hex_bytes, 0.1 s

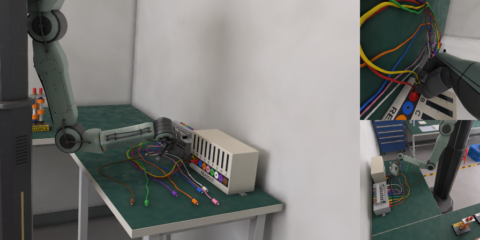R 81 612 1712, 75 58 31, -45 13 88, 0, tips 20 45 148, 26 70 151, 9 54 76, -14 52 67. Base. Camera 663, 2 26 97, 100 -8 0

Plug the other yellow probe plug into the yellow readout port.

800800800800800800FFF8038287E680F7D77DE800800800800800800800800800
